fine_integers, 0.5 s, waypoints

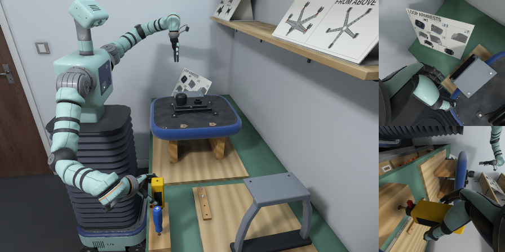R 377 -548 173, 69 6 -72, 2 100 10, 75, tips 12 -4 104, 20 83 105, 5 83 105. L 440 268 452, 6 -68 -73, 7 -73 68, 52, tips 12 -7 104, 18 -72 105, 3 -71 105. Base. Camera 472 -1149 767, 3 88 -48, 100 -3 0
37663,-54778,17334,689,23736,1044,7489,1243,-426,10445,1972,8306,10524,527,8341,10516,43987,26754,45244,23942,1066,422,5174,1247,-710,10425,1796,-7174,10522,296,-7114,10497,0,0,0

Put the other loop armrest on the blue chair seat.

35842,-54251,21068,932,23849,816,7487,1250,-432,10442,2026,8371,10527,520,8319,10517,43983,26754,45250,23938,1066,424,5162,1243,-721,10426,1841,-7214,10494,294,-7115,10501,3,9,0
